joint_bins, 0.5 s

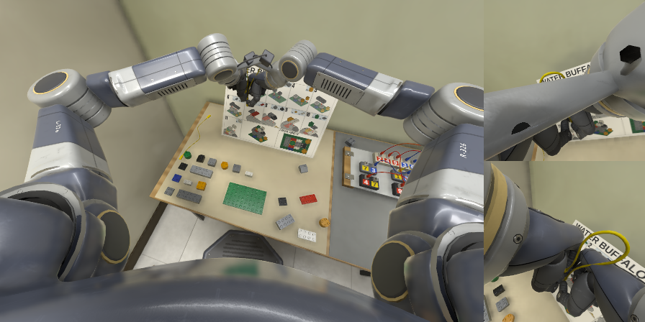R joints 23 90 -90 78 82 -51 49, 577 34 250, -17 35 -92, 95 30 -6, 1, tips 17 34 107, 19 55 108, 7 45 63, -10 43 56, -22 42 51. L joints 28 88 -83 92 54 -72 77, 579 40 276, 7 -22 -97, -100 -9 -5, 0, tips 17 -35 106, 19 -55 108, 7 -45 63, -10 -43 56, -22 -42 50. Torso joints 588. Base. Camera 101 6 669, 49 5 -87, 9 -100 0

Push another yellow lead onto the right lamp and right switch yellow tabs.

152 120 128 132 136 131 102 0 128 128 128 128 128 128 128 128 128 128 128 128 128 128 128 137 133 135 138 135 121 126 0 128 128 128 128 128 128 128 128 128 128 128 128 128 128 128 127 128 128 128
